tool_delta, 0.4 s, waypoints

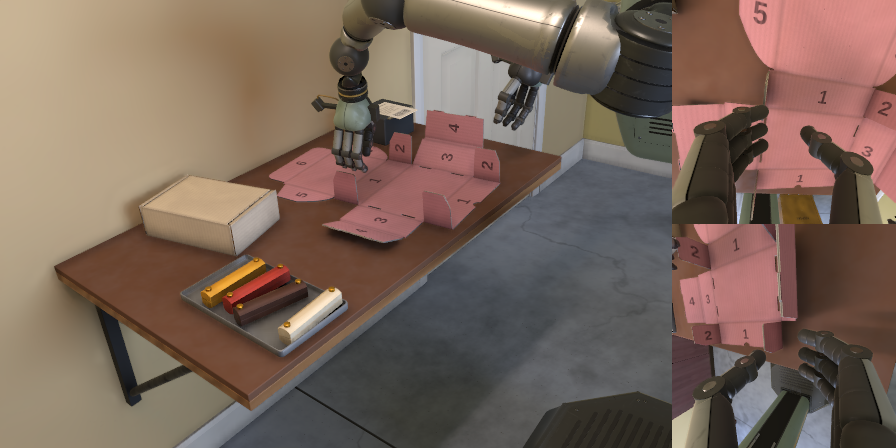R 331 567 1427, -45 87 -20, 51 44 74, 37, tips 0 -30 145, 23 24 146, 0 25 147, -23 24 146. L 3 587 1319, 3 99 16, 51 -16 85, 37, tips 0 28 145, 23 -26 146, 0 -27 147, -23 -25 147. Base. Camera 695, -4 49 87, 100 8 0

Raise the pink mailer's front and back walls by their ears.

R497472532468511490496t500504500i500501500m500501500r500502500 L534487503518500510498t500499500i500500500m500501500r500499500 B500500500
